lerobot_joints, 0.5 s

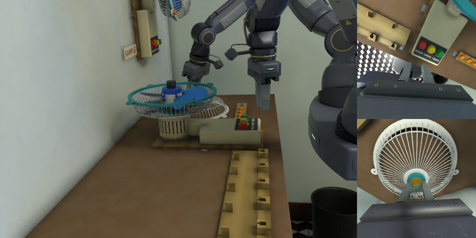R joints 17 41 21 92 -58 47 60, 564 -264 74, 26 -11 -96, 41 91 0, 29. L joints -7 28 35 123 -39 54 -91, 310 49 121, 1 0 -100, 34 -94 0, 28. Torso joints 468. Base. Camera 311 1009 407, 23 -92 -31, -97 -21 -8
{"right_j1.pos": 17.0, "right_j2.pos": 40.5, "right_j3.pos": 21.3, "right_j4.pos": 92.4, "right_j5.pos": -58.4, "right_j6.pos": 47.3, "right_j7.pos": 59.7, "right_grip.pos": 26, "left_j1.pos": -6.9, "left_j2.pos": 28.0, "left_j3.pos": 34.6, "left_j4.pos": 123.2, "left_j5.pos": -39.3, "left_j6.pos": 54.4, "left_j7.pos": -90.7, "left_grip.pos": 25, "t1.pos": 468.4, "forward.pos": 0.0, "left.pos": 0.0, "turn_left.pos": 0.0}

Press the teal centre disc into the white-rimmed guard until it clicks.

{"right_j1.pos": 17.2, "right_j2.pos": 43.1, "right_j3.pos": 20.2, "right_j4.pos": 91.7, "right_j5.pos": -59.1, "right_j6.pos": 45.9, "right_j7.pos": 60.1, "right_grip.pos": 26, "left_j1.pos": -6.9, "left_j2.pos": 28.1, "left_j3.pos": 34.6, "left_j4.pos": 122.8, "left_j5.pos": -39.1, "left_j6.pos": 54.8, "left_j7.pos": -91.0, "left_grip.pos": 25, "t1.pos": 466.8, "forward.pos": 0.0, "left.pos": 0.2, "turn_left.pos": 0.0}
